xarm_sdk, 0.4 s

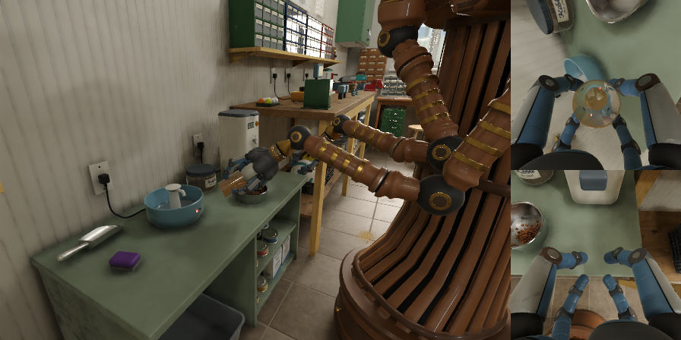R 324 -478 106, 46 -45 -77, -88 -13 -45, 48, tips 0 -34 179, 34 0 179, 0 34 179, -34 0 179. L 681 -254 152, 69 -36 -63, -70 -10 -71, 65, tips 0 43 178, 41 -1 179, 1 -42 179, -43 1 179. Camera 849 606 524, -25 -90 -35, -96 27 0
right.set_servo_cartesian([323.8, -477.8, 106.1, -149.6, -27.1, -96.3])
right.set_gripper_position(208)
right.move_thumb(0.0, -33.8, 178.8)
right.move_index(33.7, 0.0, 178.9)
right.move_middle(0.0, 33.6, 178.7)
right.move_ring(-33.7, 0.0, 178.9)
left.set_servo_cartesian([680.5, -254.3, 151.6, -131.4, -18.9, -101.9])
left.set_gripper_position(285)
left.move_thumb(0.0, 42.7, 178.5)
left.move_index(41.5, -0.6, 178.5)
left.move_middle(1.2, -42.3, 178.9)
left.move_ring(-43.2, 1.5, 178.9)

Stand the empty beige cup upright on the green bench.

right.set_servo_cartesian([323.8, -478.0, 106.0, -149.6, -27.1, -96.3])
right.set_gripper_position(209)
right.move_thumb(0.0, -34.2, 178.7)
right.move_index(34.1, 0.0, 179.0)
right.move_middle(0.0, 34.1, 179.0)
right.move_ring(-34.1, 0.0, 179.0)
left.set_servo_cartesian([709.6, -200.4, 148.1, -142.1, -27.1, -85.8])
left.set_gripper_position(219)
left.move_thumb(0.0, 37.7, 176.5)
left.move_index(32.7, 0.5, 175.6)
left.move_middle(-0.4, -34.2, 176.5)
left.move_ring(-33.5, -0.2, 175.9)
